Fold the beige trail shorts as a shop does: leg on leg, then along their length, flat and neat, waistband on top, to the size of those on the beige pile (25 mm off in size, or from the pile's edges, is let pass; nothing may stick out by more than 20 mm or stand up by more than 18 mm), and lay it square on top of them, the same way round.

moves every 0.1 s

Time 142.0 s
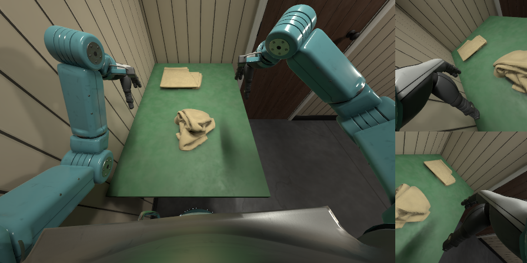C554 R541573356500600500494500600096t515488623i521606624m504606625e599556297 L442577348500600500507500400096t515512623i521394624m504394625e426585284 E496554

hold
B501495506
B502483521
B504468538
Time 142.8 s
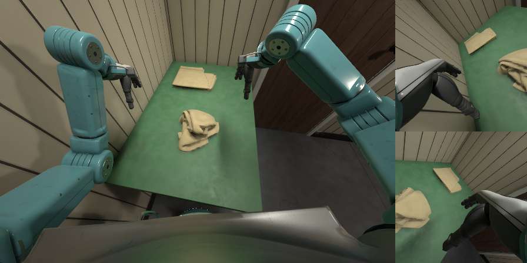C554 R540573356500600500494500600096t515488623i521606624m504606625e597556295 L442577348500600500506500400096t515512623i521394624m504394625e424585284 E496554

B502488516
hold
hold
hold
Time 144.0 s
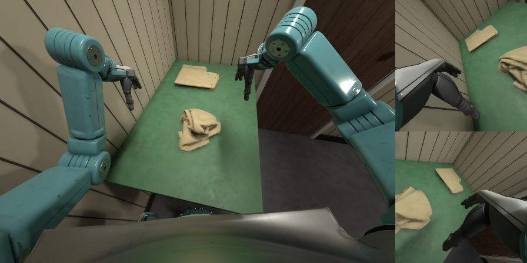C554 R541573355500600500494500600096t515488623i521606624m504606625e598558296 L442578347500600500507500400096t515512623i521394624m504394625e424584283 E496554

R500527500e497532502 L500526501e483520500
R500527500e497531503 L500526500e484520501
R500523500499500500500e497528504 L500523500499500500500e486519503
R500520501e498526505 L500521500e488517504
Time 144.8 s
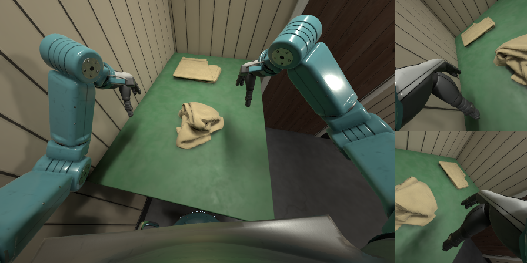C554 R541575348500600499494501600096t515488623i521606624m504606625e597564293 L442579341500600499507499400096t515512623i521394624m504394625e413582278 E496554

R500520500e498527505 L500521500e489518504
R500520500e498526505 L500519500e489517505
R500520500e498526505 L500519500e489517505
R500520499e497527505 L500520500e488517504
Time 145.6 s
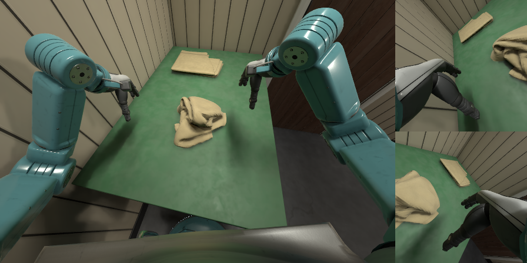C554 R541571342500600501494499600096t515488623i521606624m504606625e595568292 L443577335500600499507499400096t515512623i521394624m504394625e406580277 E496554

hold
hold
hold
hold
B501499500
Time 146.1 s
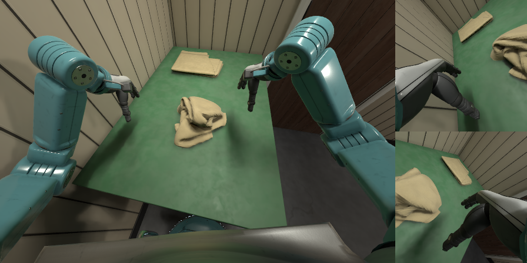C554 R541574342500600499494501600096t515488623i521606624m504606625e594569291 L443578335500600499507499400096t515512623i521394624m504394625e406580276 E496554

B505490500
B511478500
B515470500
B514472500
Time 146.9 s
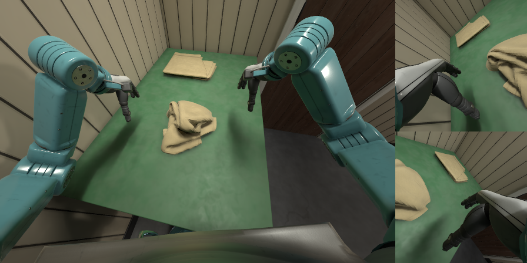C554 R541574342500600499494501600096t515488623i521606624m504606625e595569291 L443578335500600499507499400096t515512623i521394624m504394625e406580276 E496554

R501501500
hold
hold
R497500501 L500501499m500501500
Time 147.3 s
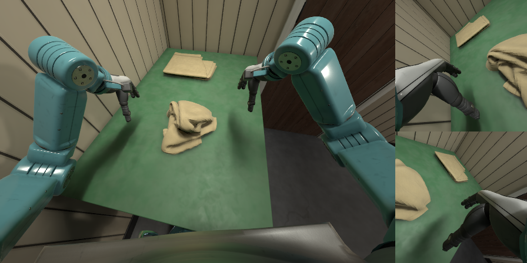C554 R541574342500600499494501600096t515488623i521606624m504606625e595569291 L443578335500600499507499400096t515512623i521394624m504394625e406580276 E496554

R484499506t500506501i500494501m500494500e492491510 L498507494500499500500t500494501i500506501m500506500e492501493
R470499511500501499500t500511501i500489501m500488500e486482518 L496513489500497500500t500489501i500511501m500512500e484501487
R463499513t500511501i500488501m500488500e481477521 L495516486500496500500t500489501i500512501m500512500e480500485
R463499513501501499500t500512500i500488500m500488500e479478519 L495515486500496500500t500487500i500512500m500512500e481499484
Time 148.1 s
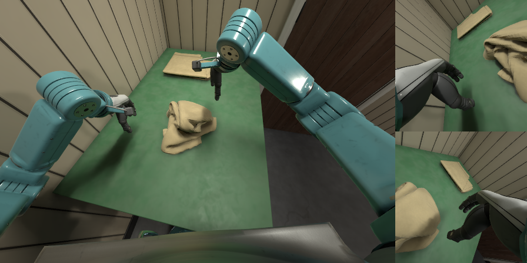C554 R514573352503600499496501600066t515507625i521588626m504589625e577558303 L440588326499600500515500401061t515490624i521415626m504414625e393579266 E496554

R504500498500500500500t500512499i500491500m500494500 L500500500500500500500t500496500i500503500
Rt501524497i500484499m500490499 Lt501485498i500510499m500507499
Rt502531495i499480498m500488498 Lt501473495i500518498m500511498
Rt502524495i499484498m500490499 Lt502469493i499521497m500513498
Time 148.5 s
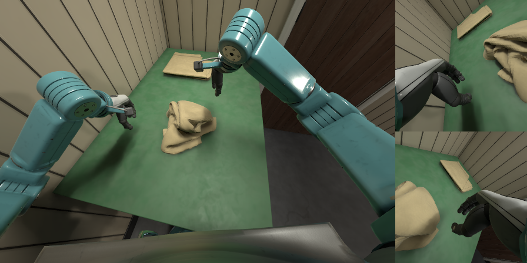C554 R517573351503600499495501600027t517532622i521570624m504578624e578558303 L440588326499600499515499401032t516472622i521428624m504423624e394579266 E496554

Rt501513497i500491498m500494499
Rt500503499m500498500 Lt501491497
Ri501500500 Lt500499500m500501500e504504500
Ri500501500 Le507507500
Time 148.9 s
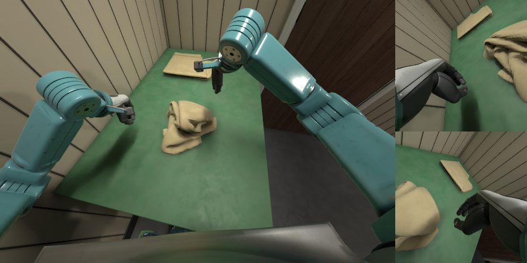C554 R517573351503600499495501600015t517539620i521564623m504574624e578558303 L440588326499600499514499401009t517458618i520438623m504429623e394580266 E496554

Le508508499
hold
hold
hold
hold
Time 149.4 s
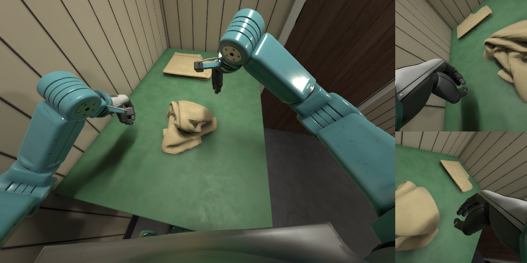C554 R517574351503600499495501600016t517539620i521565623m504574624e578558303 L440588326499600499514499401010t517458619i520438623m504429623e396582266 E496554

Rt498482505i500508503m500499502 Lt498519506i501490503m500500502
Rt498476504i500514502m500505501 Lt498525506i501485503m500494502
Rt499473504i500518502m500510501 Lt498527504i501481502m500489501
Rm500510500
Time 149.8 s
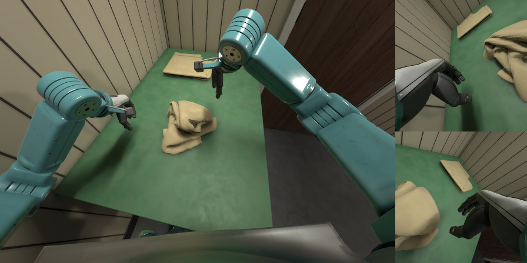C554 R517574351503600499495501600050t515515625i521580625m504580625e578558303 L440588326499600499514499401046t515483624i521422625m504422625e396582266 E496554

Rt500491500 Lm500494500
hold
hold
B498497501
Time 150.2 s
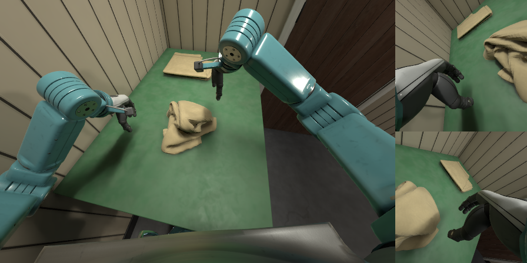C554 R517574351503600499495501600060t515509624i521584625m504584625e578558303 L440588326499600499514499401055t515488624i521418625m504418625e396582266 E496554

B494490502
B488480503
B482470505
B477461507
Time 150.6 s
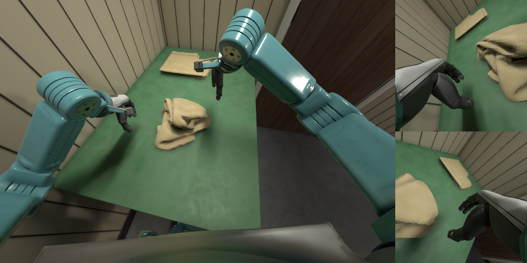C554 R517574351503600499495501600060t515509624i521584625m504584625e576558304 L440588326500600499514499401055t515488624i521418625m504418625e394582268 E496554

B473454508
B470450508
B468447509
B468446510
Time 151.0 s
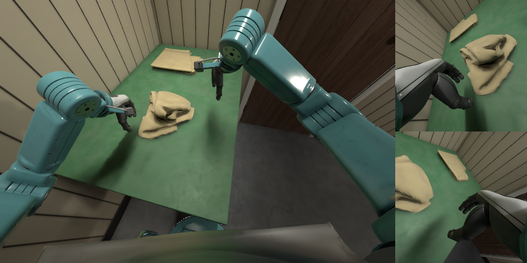C554 R517574351503600499495501600060t515509624i521584625m504584625e575558304 L440588326499600499514499401055t515488624i521418625m504418625e393582268 E496554

B469446509
B470449509
B473454508
B477461507
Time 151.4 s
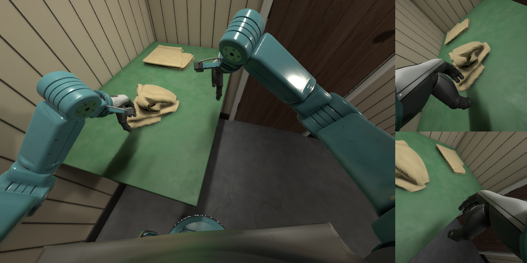C554 R517573351503600499495501600060t515509624i521584625m504584625e575558304 L440588326499600500514500401055t515488624i521418625m504418625e394582268 E496554

B481469505
B487478504
B493487502
B498494503
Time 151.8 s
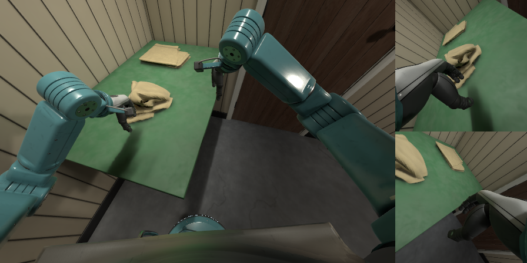C554 R517574351503600499495501600060t515509624i521584625m504584625e577558303 L440588326499600499515500401055t515488624i521418625m504418625e396582266 E496554

B502492511
B505481524
B508469537
B511458549
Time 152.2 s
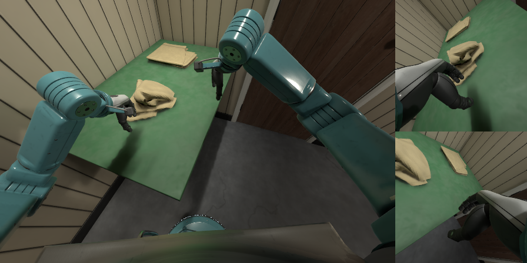C554 R517574351503600499495501600060t515509624i521584625m504584625e577558301 L440588326499600499514500401055t515488624i521418625m504418625e395582268 E496554

B514450559
B516445566
B517442570
B517441571
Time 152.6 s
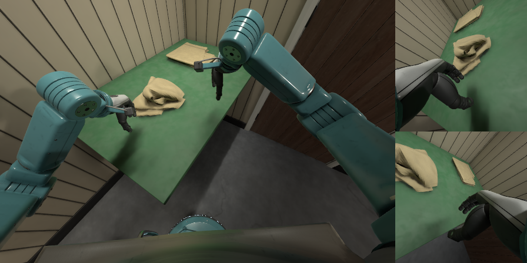C554 R517574351503600499495501600060t515509624i521584625m504584625e577558300 L440588326500600499514500401055t515488624i521418625m504418625e395582268 E496554

B517442570
B516445566
B515451560
B512459551
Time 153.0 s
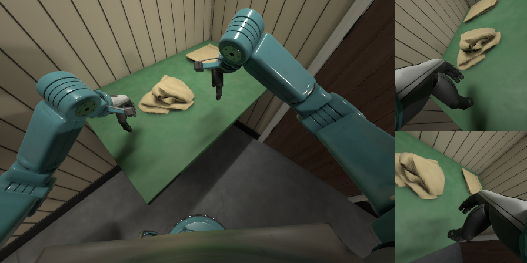C554 R517574351503600499495501600060t515509624i521584625m504584625e577558301 L440588326499600499514500401055t515488624i521418625m504418625e395582267 E496554

B509468539
B505479526
B502490512
B503496505
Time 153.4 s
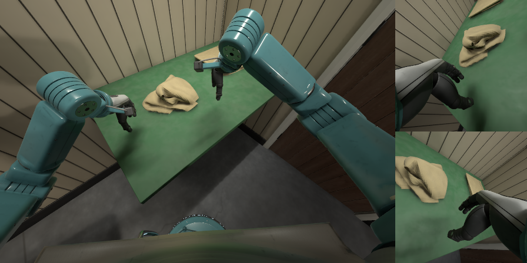C554 R517574351503600499495501600060t515509624i521584625m504584625e577558303 L440588326499600499514500401055t515488624i521418625m504418625e396582266 E496554

B508493509
B515485519
B521477529
B528470537
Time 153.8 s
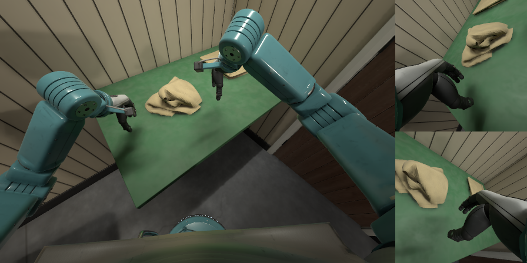C554 R517574351503600499495501600060t515509624i521584625m504584625e577558300 L440588326499600499514500401055t515488624i521418625m504418625e396582266 E496554

B534465544
B539461551
B542457555
B545455558
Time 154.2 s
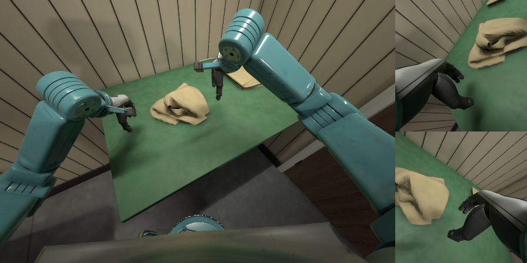C554 R517574351503600499495501600060t515509624i521584625m504584625e577558299 L440588326500600500514500401055t515488624i521418625m504418625e395582266 E496554

B546454560
B547454561
B546455560
B544457557
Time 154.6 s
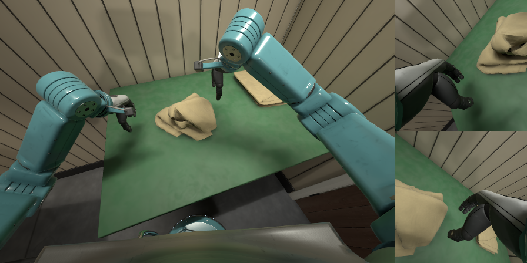C554 R517574351503600499495501600060t515509624i521584625m504584625e577558299 L440588326499600499514500401055t515488624i521418625m504418625e395582266 E496554

B540460553
B536463547
B531468541
B526474534
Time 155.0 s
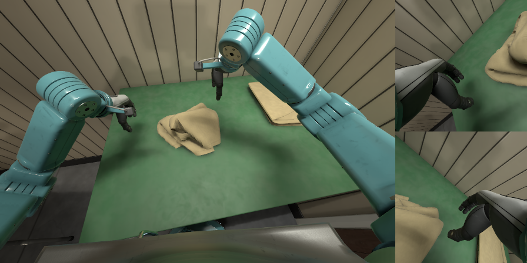C554 R517574351503600499495501600060t515509624i521584625m504584625e577558300 L440588326499600499514499401055t515488624i521418625m504418625e395582266 E496554

B519480526
B512487517
B505494507
hold
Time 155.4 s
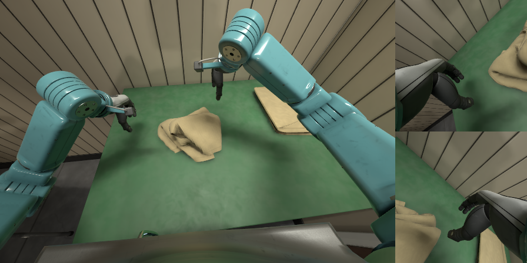C554 R517574351503600499495501600060t515509624i521584625m504584625e577558303 L440588326499600499514499401055t515488624i521418625m504418625e396582266 E496554

hold
hold
hold
R498500503500493500500 L502499506500505500500
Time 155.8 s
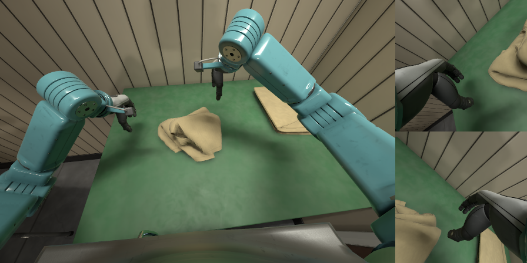C554 R517574351503600499494501600060t515509624i521584625m504584625e578558303 L440588326499600499514499401055t515488624i521418625m504418625e396582266 E496554

R496500505500486501500 L504499511500510499500
R495501507500483501500 L505499513500513499500
R495502507499483501500 L505499513500513499500
R495502506499483501500 L505498513500512499500
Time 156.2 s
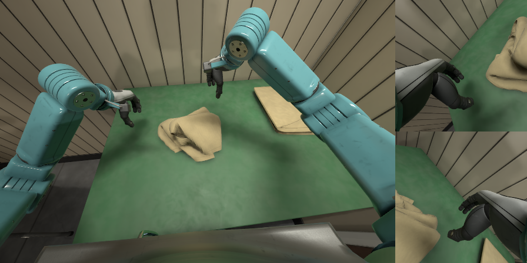C554 R515574354502600499470502595060t515509624i521584625m504584625e580558302 L442588332500600499495499400055t515488624i521418625m504418625e396580267 E496554

R495502506500483502500 L506499513500512499500
R495503506500483502500 L507500512500513499500
R496503505500483501500 L508500511500513498500
R496504505500483501500 L508499511500512498500
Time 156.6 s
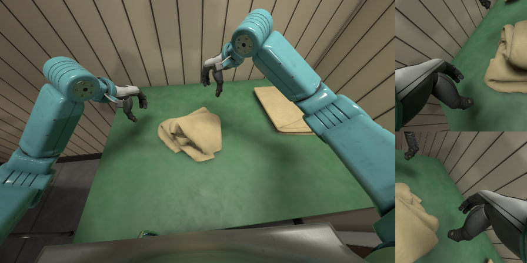C554 R513575356501600499447501585060t515509624i521584625m504584625e581559302 L445587337502600498477499403055t515488624i521418625m504418625e397579270 E496554

R495504504499483501500 L508499511500512499500
R495505504499484502500 L508500510500513499500
R496505503500484502500 L508500509500513499500
R496505502500483501500 L509500509500512499500
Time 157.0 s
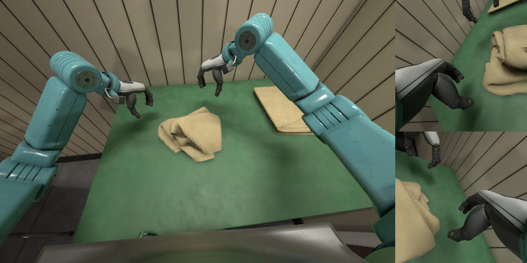C554 R511577357499600498428500569060t515509624i521584625m504584625e581559302 L449587341503600498459499409055t515488624i521418625m504418625e398578273 E496554

R496505502500483501500 L509500508500512499500
R496506501499483501500 L509500507500512499500
R496507500499483501500 L510500507500512498500
R496507500500484501500 L510501507500511498500
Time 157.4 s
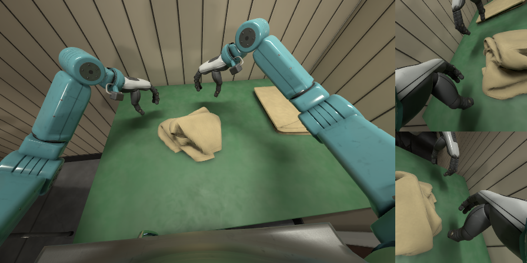C554 R509580358498600497413500549060t515509624i521584625m504584625e578559302 L453587344505600497443500418055t515488624i521418625m504418625e401576276 E496554

R497508500500484500500 L511502506499509499500
R497510500499484500500 L511502506499508499500
R496513499499484500500 L511504506499508498500
R496515499499484500500 L512506506499508498500
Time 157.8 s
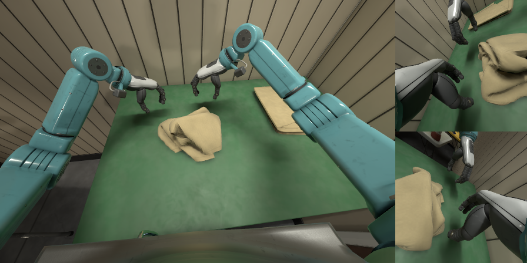C554 R507585357499600495404500527060t515509624i521584625m504584625e574559303 L458589347506600494434500425055t515488624i521418625m504418625e404575279 E496554

R496517499499484500500 L512506506499508499500
R497518500500484500500 L513507506499508499500
R497520500500484500500 L513509505498508499500
R496521499499484500500 L514509505498508498500
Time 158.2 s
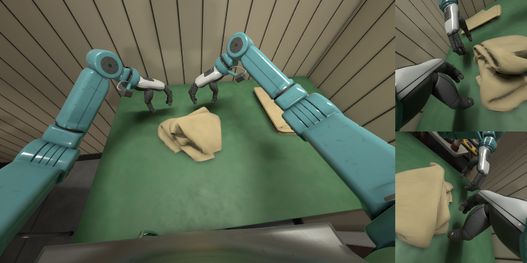C554 R506593357500600494400500503060t515509624i521584625m504584625e569560304 L464592349507599491425499434055t515488624i521418625m504418625e409575282 E496554

R496521499499484500500 L514509505499508498500
R497522499500484500500 L514510504499508499500
R497522499500485500500 L513509503499508499500
R498514500500491500500 L508505502
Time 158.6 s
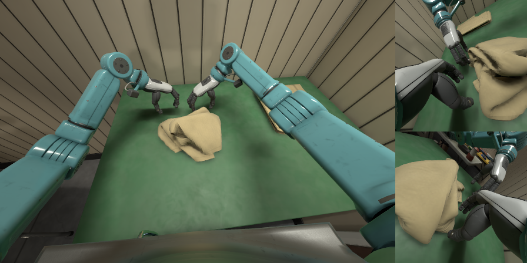C554 R504602357501600493402499481060t515509624i521584625m504584625e560558305 L469596350508599488418500443055t515488624i521418625m504418625e414574285 E496554

L503502501
hold
hold
R500501500 L500500500
R500503499
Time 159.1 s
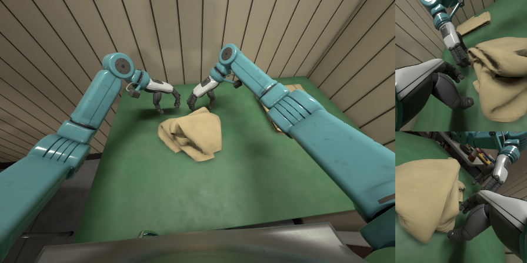C554 R505602357501600493402500480060t515509624i521584625m504584625e558558305 L470596350508599489418500443055t515488624i521418625m504418625e415574285 E496554

R500504499
R501505499
R500506499
R500506499 L500500500500501500500
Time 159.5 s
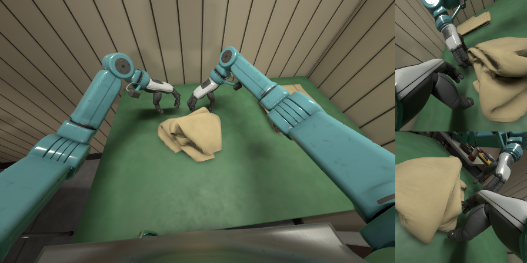C554 R505604356501600493402500480060t515509624i521584625m504584625e559559305 L470596350508599489418500443055t515488624i521418625m504418625e415574285 E496554

R500506499499499499500
R501506499 L500500500500500500500
R500505499500500500500
R501506499
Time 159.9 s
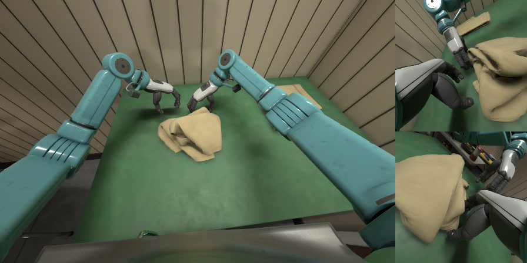C554 R505607356502600493402500480060t515509624i521584625m504584625e558560305 L470596350508599489418500443055t515488624i521418625m504418625e415574285 E496554

R501506499
R500506499
R500506499
R500506499
